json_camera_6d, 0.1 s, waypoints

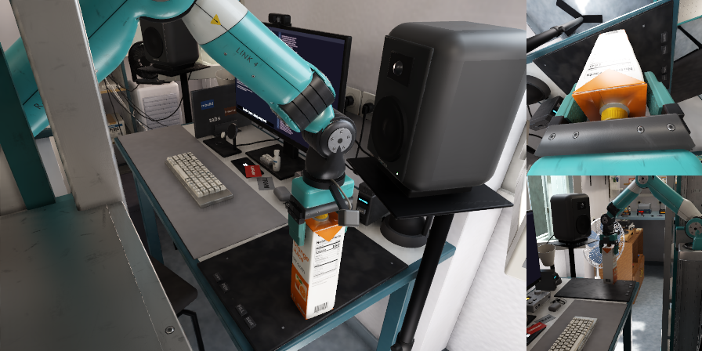R 100 96 627, 0 87 49, -91 20 -35, 79. Camera 594, 0 -87 -49
{"arm": {"position": [0.100, 0.096, 0.627], "rotation": [0.405, 0.449, -0.797, -0.914, 0.197, -0.353], "gripper": 0.079}}

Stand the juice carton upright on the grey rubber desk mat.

{"arm": {"position": [0.101, 0.096, 0.627], "rotation": [0.396, 0.448, -0.802, -0.918, 0.197, -0.344], "gripper": 0.073}}
